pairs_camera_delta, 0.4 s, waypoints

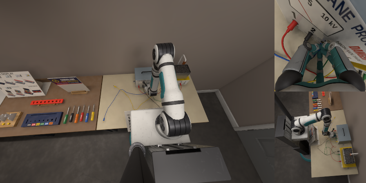R 120 -55 1079, -9 -25 96, 97 18 13, 8, tips 0 -11 145, 11 -3 146, 4 8 145, -11 12 148, -15 -5 148. Base. Camera 1792, 0 -46 -89

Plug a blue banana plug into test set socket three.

position x=-2 y=-16 z=+5 rotation rx=+1.1 ry=-0.1 rz=+0.1 grip=-8 thumb thumb_x=+0 thumb_y=+1 thumb_z=-1 index index_x=-4 index_y=+1 index_z=-2 middle middle_x=+0 middle_y=-3 middle_z=-2 ring ring_x=+6 ring_y=-6 ring_z=-4 little little_x=+8 little_y=+2 little_z=-4
